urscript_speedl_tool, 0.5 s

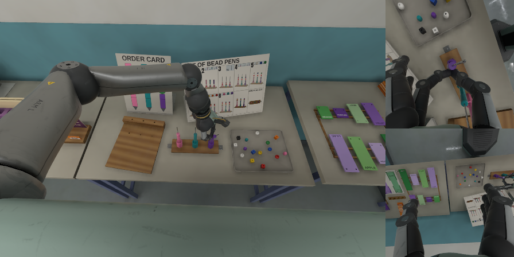R 512 227 251, 0 100 0, -100 0 4, 126, tips 0 -75 145, 23 74 147, 0 74 147, -23 74 147. L 79 636 355, 28 96 -5, -50 10 -86, 0, tips 0 10 143, 23 -83 142, 0 -3 143, -23 -83 142. Base. Head 2 59. Camera 763, 0 86 52, 100 0 0

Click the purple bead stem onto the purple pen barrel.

speedl(in_tool([0.000, 0.000, 0.000, 0.00, 0.00, 0.00]), a=5) # right
rq_move(0) # right
set_thumb([0.000, 0.000, 0.000]) # right
set_index([0.000, 0.000, 0.000]) # right
set_middle([0.000, 0.000, 0.000]) # right
set_ring([0.000, 0.000, 0.000]) # right
speedl(in_tool([-0.006, -0.002, -0.003, 0.00, -0.01, 0.00]), a=5) # left
rq_move(255) # left
set_thumb([0.000, -0.051, -0.026]) # left
set_index([0.000, 0.015, 0.013]) # left
set_middle([0.000, 0.070, -0.045]) # left
set_ring([0.000, 0.015, 0.011]) # left
set_base([0.000, 0.000, 0.000])
set_head([0.00, 0.00])
